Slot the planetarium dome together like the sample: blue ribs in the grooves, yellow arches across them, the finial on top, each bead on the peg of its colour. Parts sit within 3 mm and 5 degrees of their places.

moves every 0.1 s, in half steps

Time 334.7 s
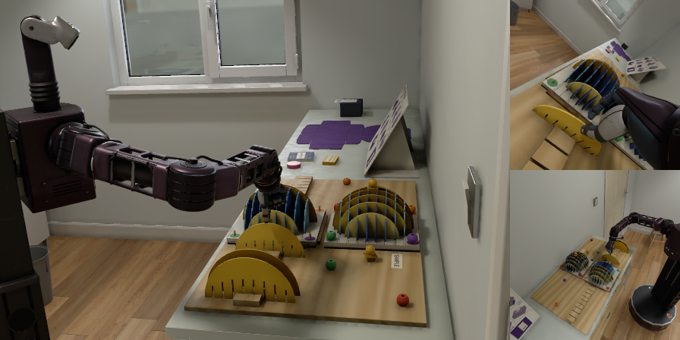C518 R499648600500600500522500597004t518526605i518551605m505533554r492532549l482532546e463598520

R498500501
hold
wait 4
R498512501
R498524501
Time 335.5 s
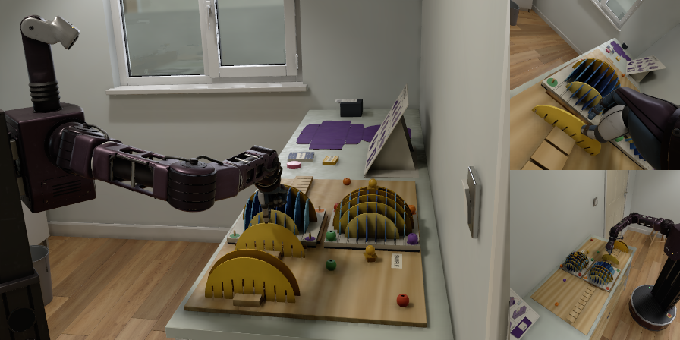C518 R499649600500600500522500597004t518526605i518551605m505533554r492532549l482532546e463598520

R497528502
R497524502
R498514501
hold
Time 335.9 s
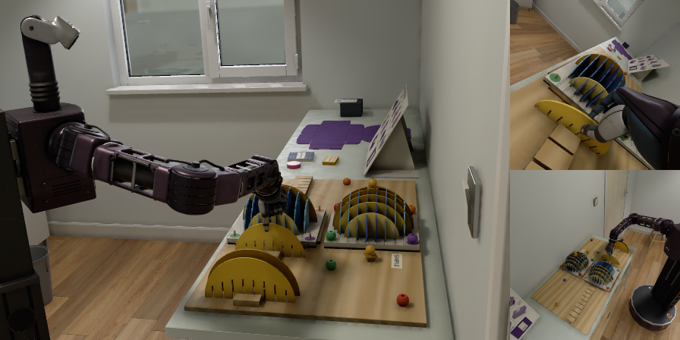C518 R499654600500600500522500597004t518526605i518551605m505533554r492532549l482532546e463600520

R498500501
hold
Rt500508499i500494500
Ri500492499
hold
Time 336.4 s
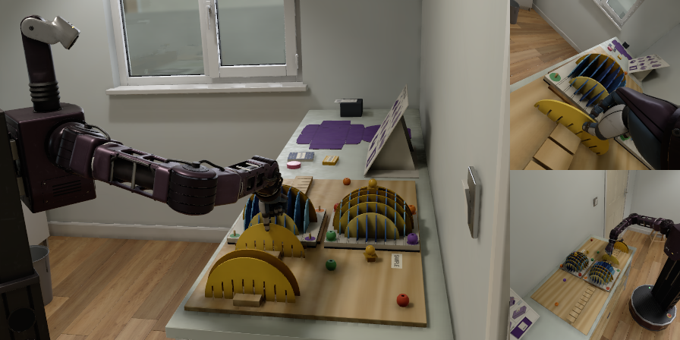C518 R499654600500600500522500597000t518532605i518546605m505533554r492532549l482532546e463600520

hold
Rt500503499i500496498
Rt501505499i499495498
Rt501506498i499493497
Rt501507498i499492497
